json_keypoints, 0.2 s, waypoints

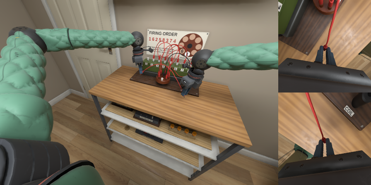R 655 -20 932, 8 10 -99, 80 -61 0, 10. L 741 293 965, 5 -13 -99, -93 -37 0, 11. Base. Camera 140 37 1305, 70 32 -64, 41 -91 0
{"right": {"points": [646.1, -32.1, 1050.7, 643.0, -11.1, 931.6, 667.2, -29.6, 931.6]}, "left": {"points": [735.2, 308.7, 1083.5, 727.0, 287.3, 964.7, 755.4, 298.8, 964.6]}, "base": [0.0, 0.0, 0.000]}

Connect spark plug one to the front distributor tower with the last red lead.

{"right": {"points": [652.3, -2.6, 1056.0, 666.4, 27.3, 940.2, 681.3, 13.3, 940.2]}, "left": {"points": [762.2, 330.7, 1097.4, 767.4, 296.4, 982.1, 785.8, 305.1, 982.1]}}
